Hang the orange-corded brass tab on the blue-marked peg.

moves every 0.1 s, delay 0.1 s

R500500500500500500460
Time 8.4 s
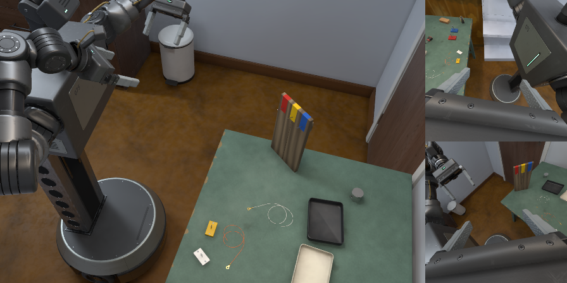C552 R442668446553567552563509423110e408645352 L457692509465564431414506550110e466688607

R504506495500500500460e496504494
R510516488500499500460e492512486
R517528479499499500460e495523478
R522537472499499500460e501533474
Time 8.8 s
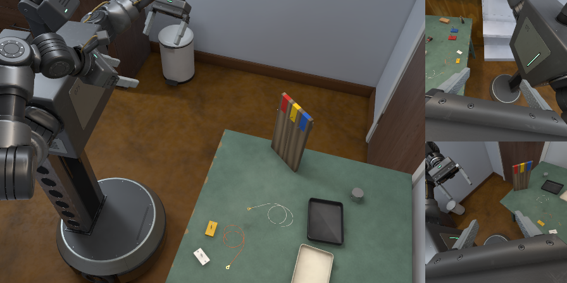C552 R445671444553567552564509423073e406647350 L457692509465564431414506550110e466688607

R526543468499499500468e505540472
R528545467e503543472
R528546468499499499500e501544474
R527545468499498499500e498544476
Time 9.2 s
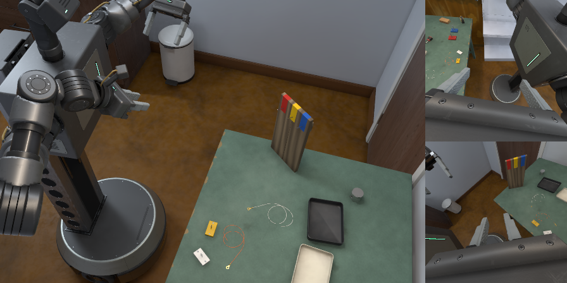C552 R455687432552568552565508424033e407661340 L458692509465564431414506550110e466688607

R527545468e496544478
R527545467499499500500e494542481
R527546468499499500500e495543484
R528546468
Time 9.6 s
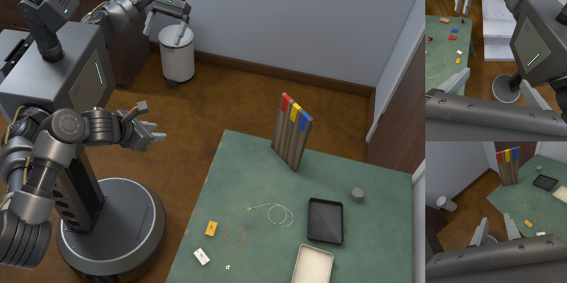C552 R464702422552568552566507426033e406677332 L457692509465564431414506550110e466688607

R528546468499499500500
R528546468499499499500
R527546468499498499500
R527545469
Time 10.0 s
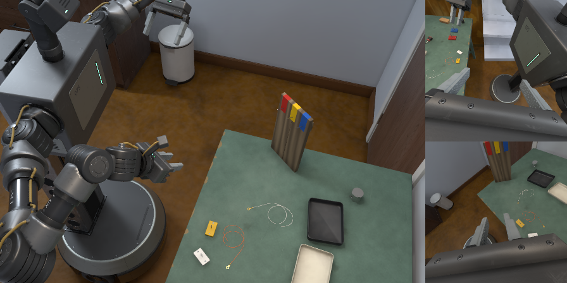C552 R476722408551568553568506427033e404692327 L457692509465564431414506550110e466688607

R527545469499499500500
R526545470499499500500
R526546471498499499500
R527547471499498499500e503518500
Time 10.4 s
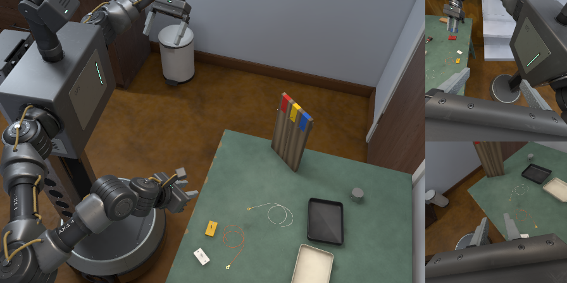C552 R486739397549569553570505429033e402702325 L457692509465564431414506550110e466688607

R527548470499498499500e506517501
R527548471499498499500e510516502
R527549472
R527548473499499499500
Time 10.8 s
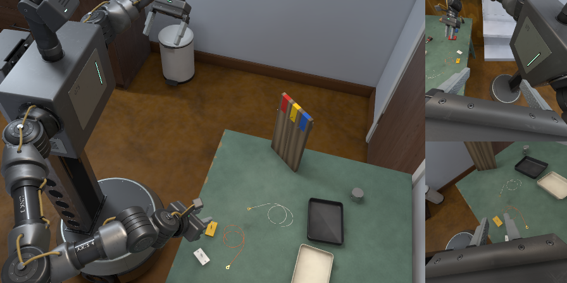C552 R495755387548569553572504430033e404709326 L457692509465564431414506550110e466688607

R527549474499498499500
R526549476498498499500
R525551478498498499500
R524552480498498499500
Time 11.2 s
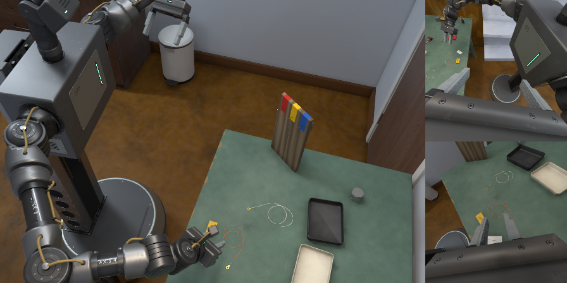C552 R506777376547570553574502432033e411716329 L457692509465564431414506550110e466688607

R522551484
R518546490499498500500
R513536495
R509528499
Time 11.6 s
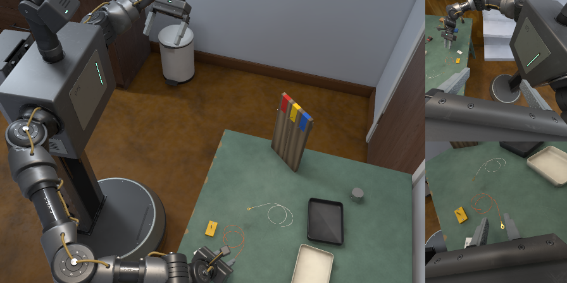C552 R514795370546571554576501435033e420724335 L458692509465564431414506550110e466688607

R505517501
R502508501
R501502501
hold
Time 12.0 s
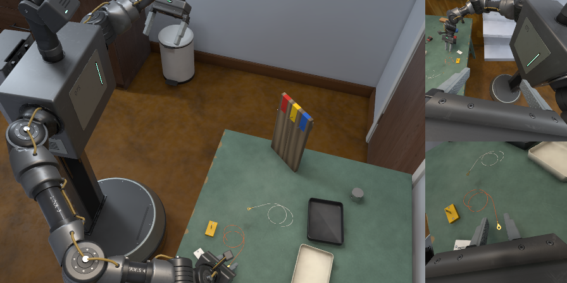C552 R516802370546571554576500435033e424728338 L457692509465564431414506550110e466688607

hold
R501504501500500500482
R502508502
R502512503
R502512503500501500500
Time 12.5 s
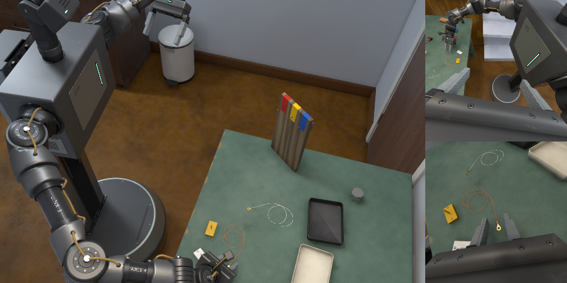C552 R516803371546571554576500435027e425729339 L457692509465564431414506550110e466688607

R501511502
R501508502
R501505501
R501503501
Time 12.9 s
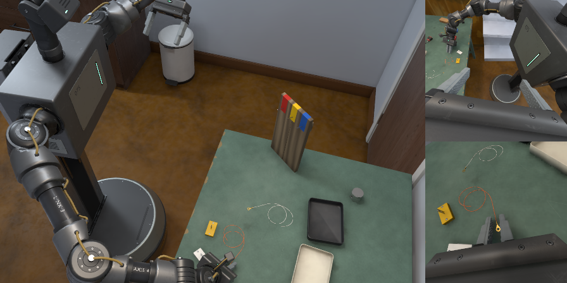C552 R517807372546571553575501434015e426732340 L457692509465564431414506550110e466688607

hold
hold
R500501500500500500484
hold
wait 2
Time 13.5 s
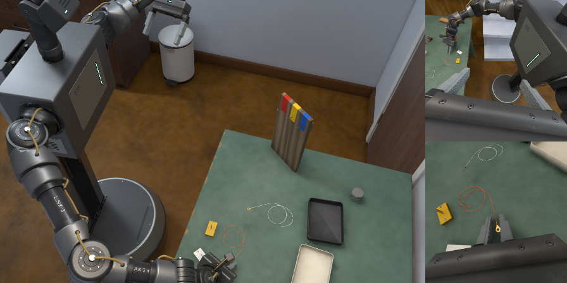C552 R517808372547571553575500434015e426732340 L457692509465564431414506550110e466688607

hold
hold
hold
hold
R500494500
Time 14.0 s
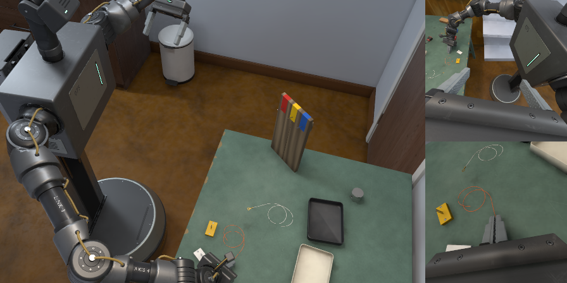C552 R517808372547570553575500434002e426732340 L457692509465564431414506550110e466688607

R500485500
R501472501
R501463501
R501455502
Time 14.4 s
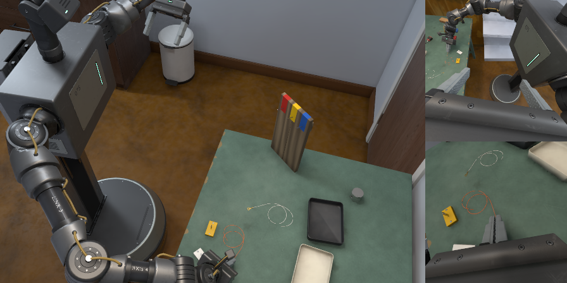C552 R517801372547571553575500434002e425730339 L458692509465564431414506550110e466688607

R501450501
R502448503
R502449503
R503449505
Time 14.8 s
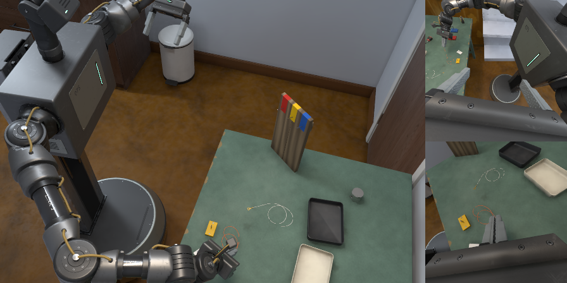C552 R518783373547571553575500434002e423721336 L457692509465564431414506550110e466688607

R503450506
R505450510
R507452514500499499500
R510456522501497497500
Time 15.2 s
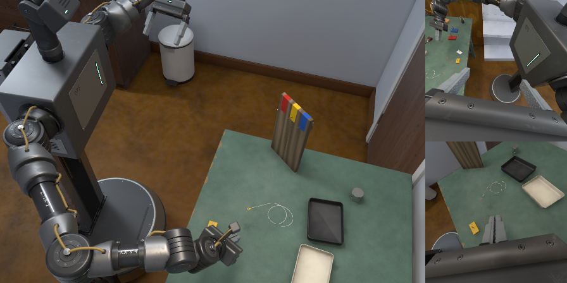C552 R519764375547571553575500434002e423712335 L457692509465564431414506550110e466688607

R512462527503495493500e507487503
R515471534505492489500
R516478537506490485500
R518485541507490483500
